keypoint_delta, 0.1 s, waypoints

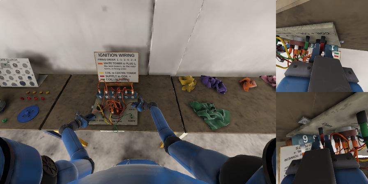R -43 827 498, -70 57 42, -51 -1 -86, 20. L -386 829 388, 42 58 70, -86 -1 51, 20. Base. Head 0 52. Camera 880, 0 79 62, 100 0 0

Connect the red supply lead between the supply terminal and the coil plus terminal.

R540470480 L479470461502500498502500498 B501499500 E502500
